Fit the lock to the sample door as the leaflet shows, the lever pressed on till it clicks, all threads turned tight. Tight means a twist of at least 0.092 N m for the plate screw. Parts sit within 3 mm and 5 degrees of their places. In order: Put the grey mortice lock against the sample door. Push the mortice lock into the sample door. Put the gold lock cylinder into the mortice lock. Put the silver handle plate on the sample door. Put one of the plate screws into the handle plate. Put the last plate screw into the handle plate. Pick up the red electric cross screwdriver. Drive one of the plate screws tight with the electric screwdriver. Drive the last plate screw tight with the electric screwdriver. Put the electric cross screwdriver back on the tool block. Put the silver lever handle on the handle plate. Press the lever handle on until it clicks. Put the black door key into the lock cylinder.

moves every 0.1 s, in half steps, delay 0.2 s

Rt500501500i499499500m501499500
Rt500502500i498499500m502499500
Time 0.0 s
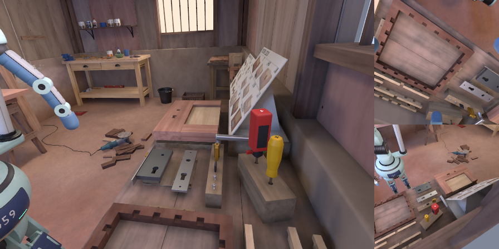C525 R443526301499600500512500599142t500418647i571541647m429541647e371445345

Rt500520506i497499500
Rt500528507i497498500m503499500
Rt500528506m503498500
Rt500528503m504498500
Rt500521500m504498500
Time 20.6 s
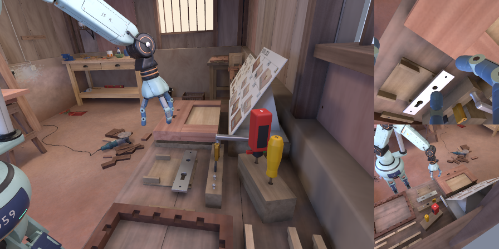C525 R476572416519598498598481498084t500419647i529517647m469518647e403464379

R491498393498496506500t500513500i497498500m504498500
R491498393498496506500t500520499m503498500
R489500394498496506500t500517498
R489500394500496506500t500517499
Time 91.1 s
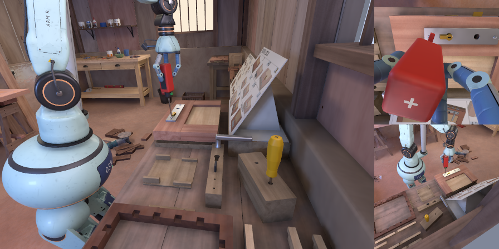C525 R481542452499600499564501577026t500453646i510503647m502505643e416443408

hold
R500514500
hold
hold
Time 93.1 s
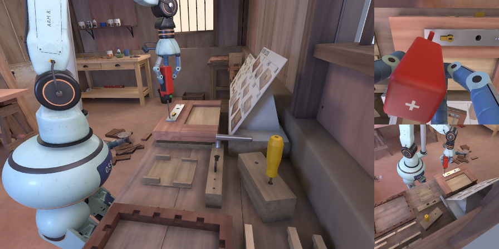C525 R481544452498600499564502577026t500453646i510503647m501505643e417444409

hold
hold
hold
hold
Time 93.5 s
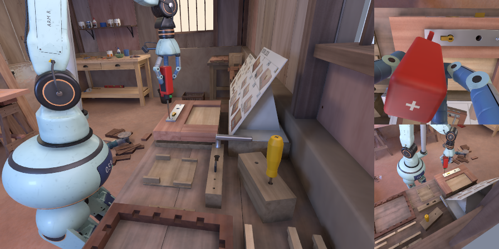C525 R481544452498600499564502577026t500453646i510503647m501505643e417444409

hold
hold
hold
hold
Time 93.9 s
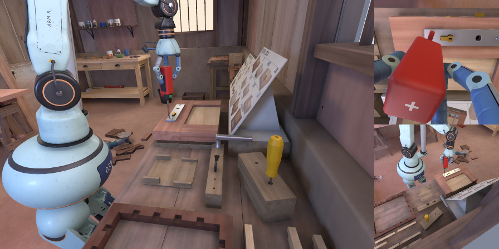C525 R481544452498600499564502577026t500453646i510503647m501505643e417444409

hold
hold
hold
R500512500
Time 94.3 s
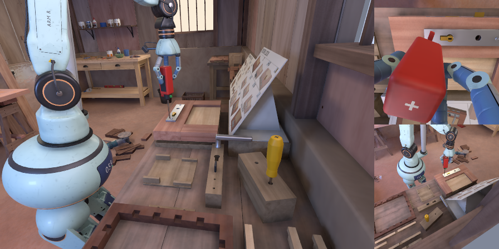C525 R481544452498600499564502577026t500453646i510503647m501505643e417444409

hold
R500510500
R500504500
R500498500
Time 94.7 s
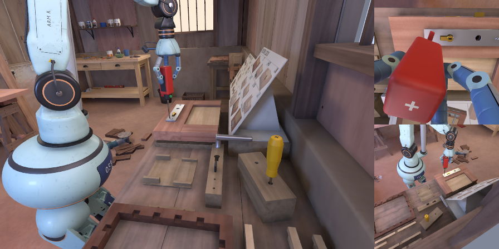C525 R481544452498600499564502577026t500453646i510503647m501505643e417444409

R498492499
R498484499
R500476500
R503478499
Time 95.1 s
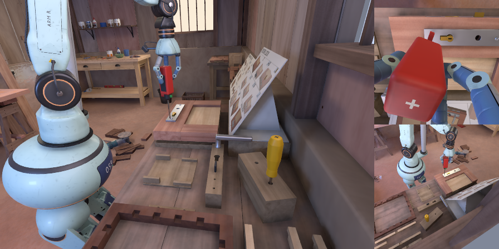C525 R481543452498600499564502577026t500453646i510503647m501505643e417444408

R506486500
R510492502
R510496502
R506500500
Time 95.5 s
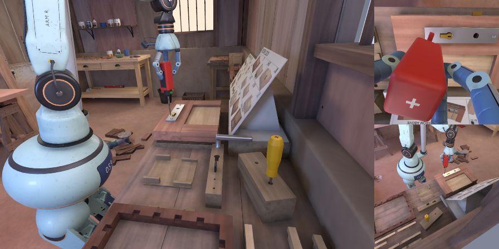C525 R482539452499600499564501577026t500453646i510503647m501505643e415443408

R503500499
hold
hold
R501504496501500503500
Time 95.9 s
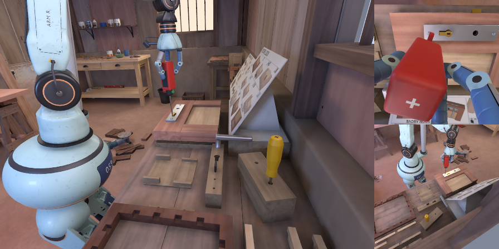C525 R483539452499600499564501577026t500453646i510503647m501505643e417443408

R501510492504500506500
R500512494
R501510498
R500506500499500502500
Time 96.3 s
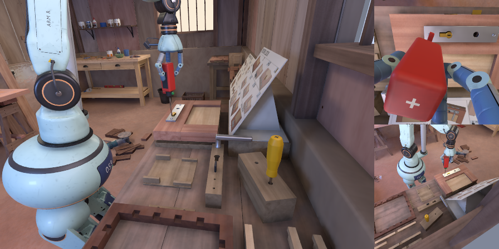C525 R483541451497600501564501577026t500453646i510503647m501505643e417444409

R498504499
R500504500
R500504500
R500504500
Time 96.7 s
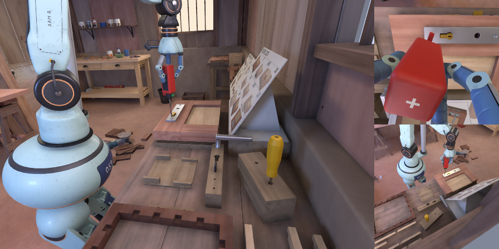C525 R483542451496600501564502577026t500453646i510503647m501505643e418444409

R500506500
R500510500
R500514500
R500514500
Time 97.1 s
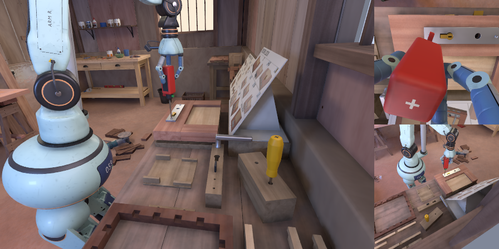C525 R483543451496600501564502577026t500453646i510503647m501505643e419444409

hold
hold
hold
Rm522481475
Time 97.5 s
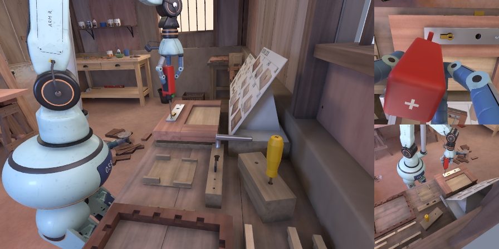C525 R483544451495600501564502577026t500453646i510503647m502505643e419444410

Rm520481476
hold
Ri459483466
hold
R500512500
hold
R497508501501498498500
R497504503501490498500
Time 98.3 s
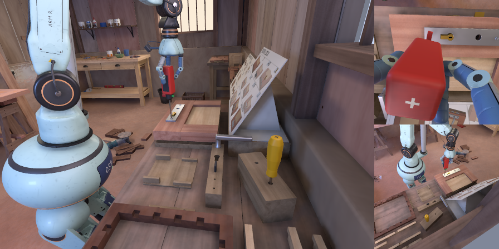C525 R483544451495600501563502578029t500453646i512502648m505505642e419444410

R497500503500486500500
R497498501500486500500
R499494502501490498500i461481466m522480475
R500488500501494498500
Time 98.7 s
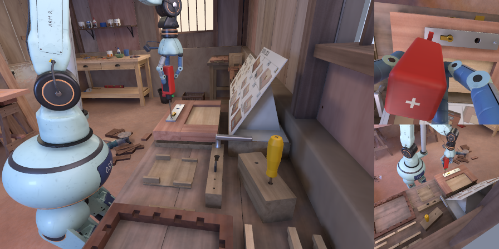C525 R483543452495600500556502583027t500453646i511503648m503505642e419444410

R498476499500498500500
R499468497
R503456493
R511450478500496500500
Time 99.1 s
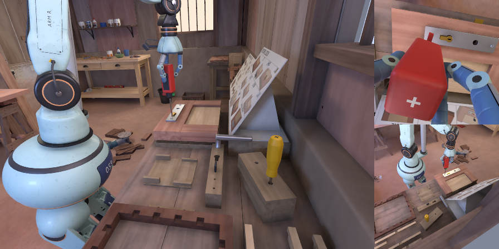C525 R483542452496600501551502586026t500453646i510503648m502505643e418444409

R524466451500490500500
R536488426498484499500
R542498411497482501500
R543502409497482501500
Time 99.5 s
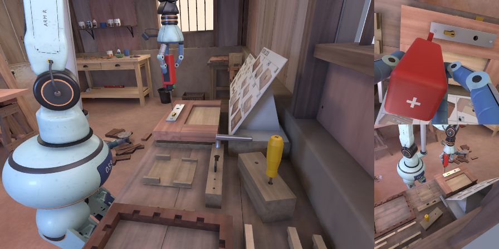C525 R485532446496600501548501587026t500453646i510503648m502505643e415443407

R544504408498482499500
R544504408498482499500
R544502408498482499500
R544502406496482499500
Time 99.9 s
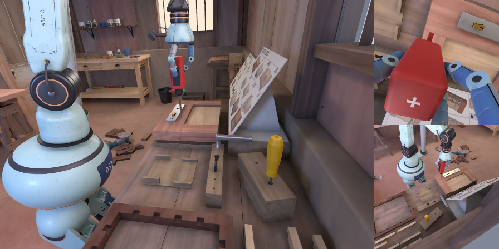C525 R495533427495600500536501593026t500453646i510503648m502505643e417443406

R544504406496482499500
R545502408498482499500
R545502408498480499500
R544504408496480499500
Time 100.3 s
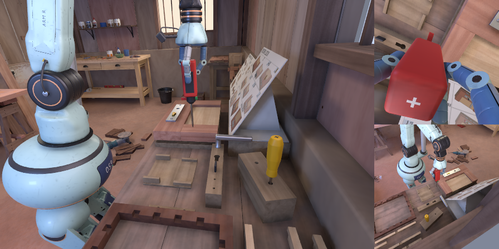C525 R504534406496600500523501597026t500453646i510503648m502505643e424445405

R544504406496482499500
R547502409498482499500
R559502422498482499500
R573504437496482499500
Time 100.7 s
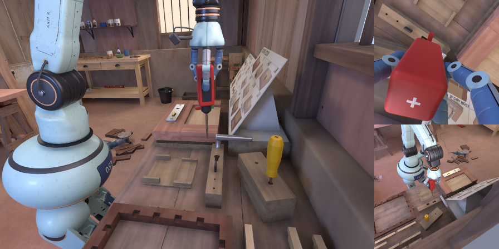C525 R514534386496600499509501600026t500453646i510503648m502505643e433448401

R582504462498486499500
R583502486498490499500
R577502496498490499500
R565504500498492499500
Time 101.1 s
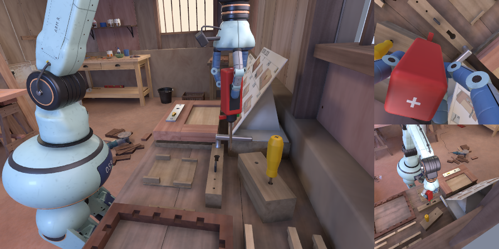C525 R528535372496600499496501600026t500453646i510503648m502505643e448456395

R548516500498494499500
R530528501
R513530501
R503524499
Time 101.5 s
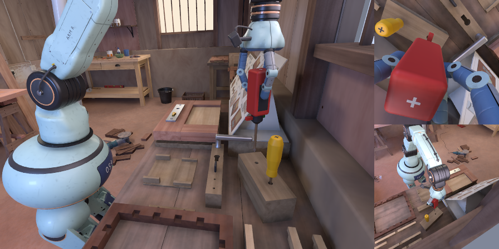C525 R543537371495600498490502599026t500453646i510503648m502505643e461466393

R498512499
hold
R500498500
hold
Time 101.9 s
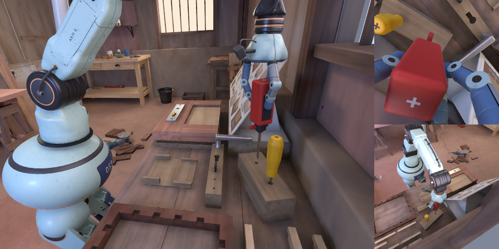C525 R544543371496600497490502599026t500453646i510503648m502505643e463468393

hold
R499504502
R499508502
R499510502
R497510501
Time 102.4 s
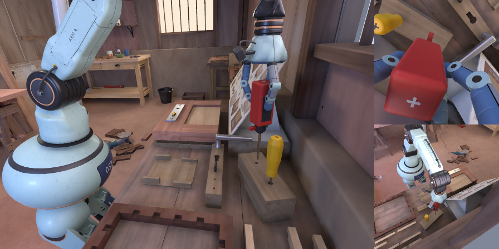C525 R544544372496600497490502599026t500453646i510503648m502505643e463468393

R498510499
R500508500
R500512500
R500516500
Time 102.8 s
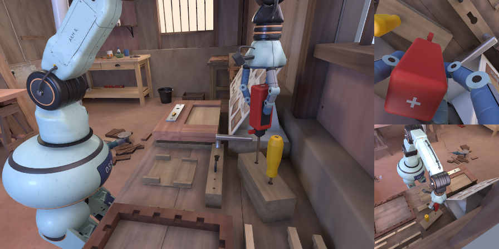C525 R544546372496600497490502599026t500453646i510503648m502505643e463468393

R500520500
R500526500
R500530500
R500530500
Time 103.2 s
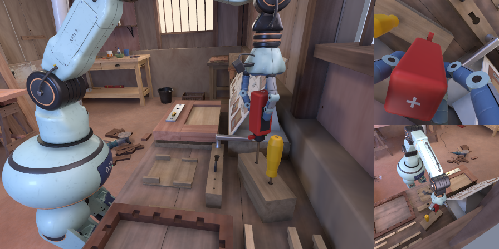C525 R544550372496600497490502599026t500453646i510503648m502505643e464469392

R500528500
R500526500
R498522499
R498518499
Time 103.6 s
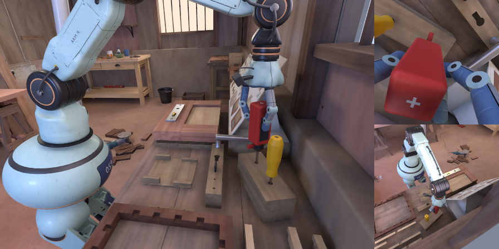C525 R544557372496600497490502599026t500453646i510503648m502505643e465470392

R500512500
R500508500
hold
hold
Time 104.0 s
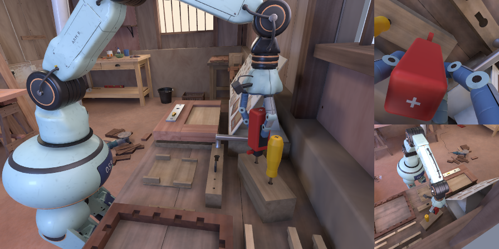C525 R544561372496600498490502599026t500453646i510503648m502505643e466471392

hold
R500500500t500483500i493499494m491499501
Rt500476498i506506500m489500502
Rt500473497m489501502
Rt500485497i508508501m488505503
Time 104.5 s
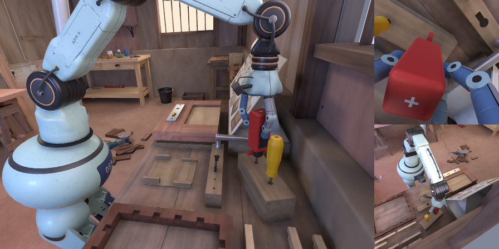C525 R544562372496600497490502599027t500451646i510503647m501505643e466472392

Rt500504501i506504500m488506503
Rt500512503
Rt500512503i502501500m495503501
hold
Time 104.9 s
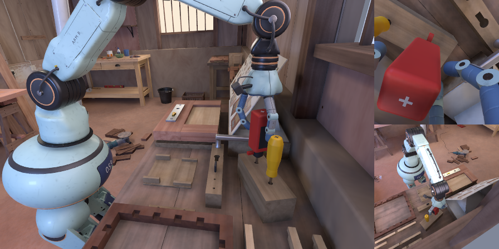C525 R544562371496600497490502599055t500428644i516509647m487507646e466472392

hold
R500478500
R500456500
R498438499
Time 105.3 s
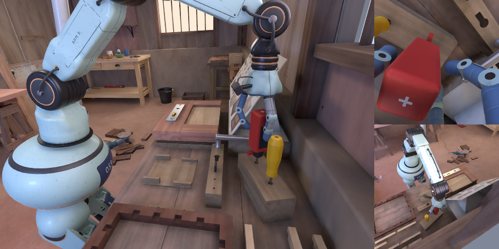C525 R544562372496600497490502599052t500440647i518510647m482510647e466472392

R497428503
R483434526
R468454552
R454478572
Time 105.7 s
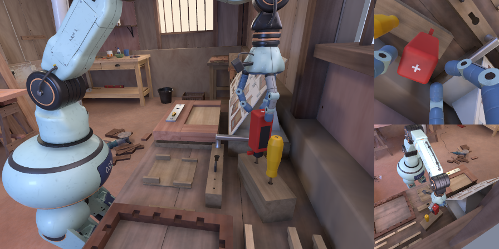C525 R544549372496600497490502599052t500440647i518510647m482510647e463468393

R446502580503504499500
R444530570503514499500
R447554556503522499500
R462566552503526497500
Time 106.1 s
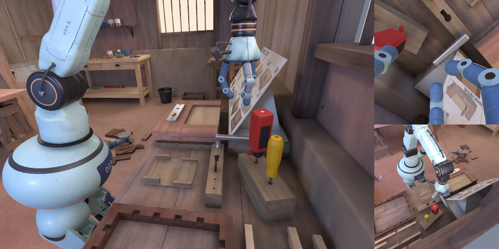C525 R533544388497600498492502600052t500440647i518510647m482510647e453459399

R481568548503526497500
R491568539503522499500
R495564528503516499500
R498554516503510499500
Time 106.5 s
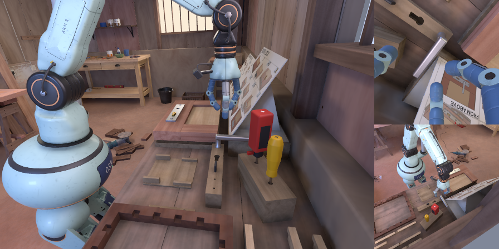C525 R526559399499600499511501599052t500440647i518510647m482510647e449456403

R500548506
R501538503
R500528500
R498516499
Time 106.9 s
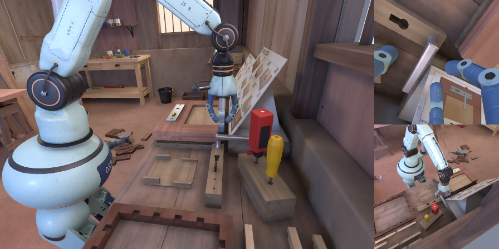C525 R526571402499600501517500598052t500440647i518510647m482510647e453459404

hold
hold
Rt500513500i492496501m508495500
Rt500522500
Ri491495500m509495500
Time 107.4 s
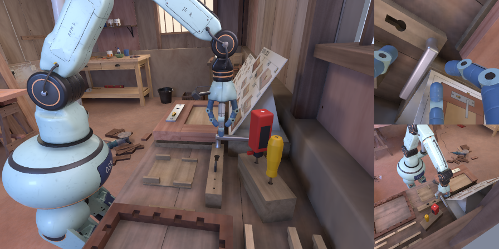C525 R526574402499600501517499598052t500440647i518510647m482510647e455461404

Ri495497499
hold
hold
Rt500501500
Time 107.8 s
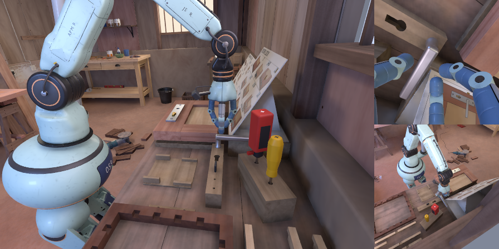C525 R526574402499600501517499598025t500461647i510506647m490505647e455461404

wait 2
R504514501
R506528500499502497500
R504532500
R502528501
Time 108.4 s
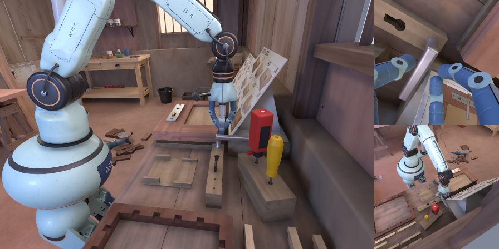C525 R526576402500600501518499598023t500462647i509505647m492505647e456461404

R500522500
R500516500
hold
R500502500
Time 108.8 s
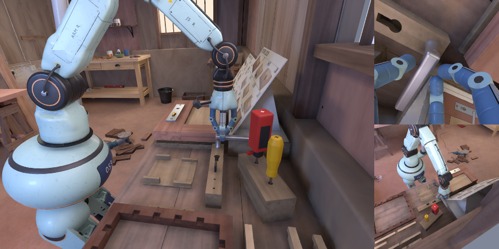C525 R527581402500600500518500598023t500462647i509505647m492505647e459463404

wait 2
R500500496t500506500i495497500m505497500
hold
R500500496t500506500
Rt500506500
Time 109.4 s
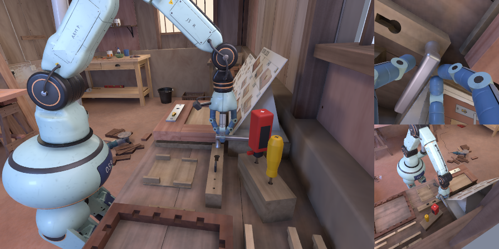C525 R527582402500600500518500598021t500463647i508505647m492504647e459464404

Rt500506500
Rt500503500
Rt500504498i491496495m508496495
Rt500508497i486492492m514493492
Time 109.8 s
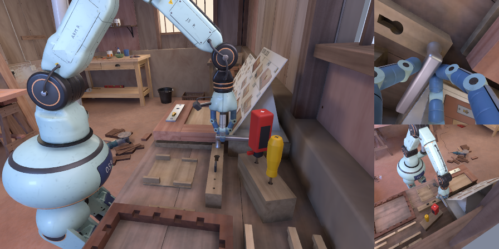C525 R527582401500600500518500598014t500470647i507503648m494503648e459464404

Rt500512495i483490488m517490488
R500498500t500511496i483491489m517491489
R499486502t500511496
R500470504
R499452502
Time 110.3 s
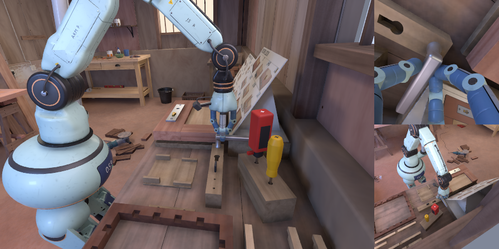C525 R527582401500600500518500598011t500472646i506502647m495502647e459464404

R494438500
R467438502
R438446510
R421456520
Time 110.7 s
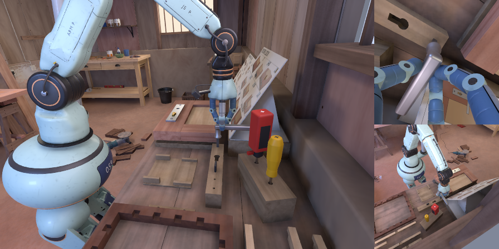C525 R525570402501600500518500598011t500472646i506502647m495502647e454460404

R416464531
R425476554
R436486573
R446492586
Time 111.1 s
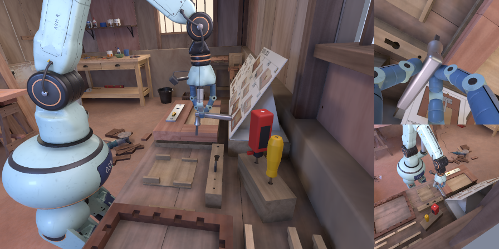C525 R508561407501600500518500598011t500472646i505502647m495502647e438450405

R454494594
R464496595500500500500
R471498598501500498500
R479500601501500496500
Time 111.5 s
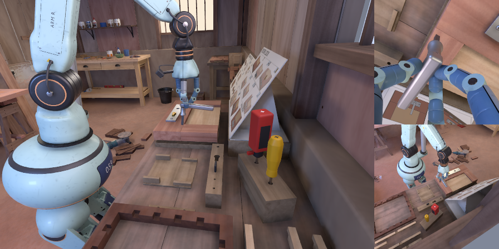C525 R497560426501600499518501598011t500472646i505502647m495502647e428447409

R484502604502500494500
R485502602
R486500600501498496500
R487500596502498494500
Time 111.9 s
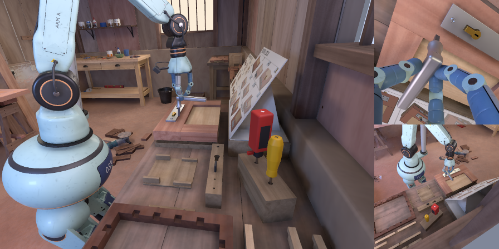C525 R493560446504600499518500598011t500472646i505502647m495502647e428447413

R488502588
R488502577501500496500
R492500568501500496500
R492500557
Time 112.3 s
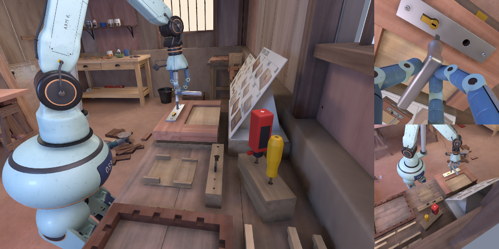C525 R490560466507600499518500598011t500472646i505502647m495502647e430449420

R491502548501500498500
R495508533
R497512518
R499510508
